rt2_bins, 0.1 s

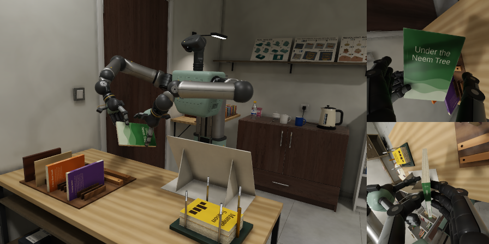R 572 -45 304, -12 67 -73, -9 -74 -66, 6, tips 0 -12 144, 23 11 146, 0 11 146, -23 11 146. L 527 37 280, -10 -72 -68, 26 65 -72, 126, tips 0 81 142, 23 -79 144, 0 -79 144, -23 -79 144. Base. Camera 1349 1002 592, -74 -64 -21, -66 75 4

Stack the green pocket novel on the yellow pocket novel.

0 128 128 128 128 128 128 255 128 128 128 128 128 128 128 128 128 128 128 128 129 123 122 126 124 124 1 128 127 128 128 128 128 128 128 128 128 128 128 128 128 128
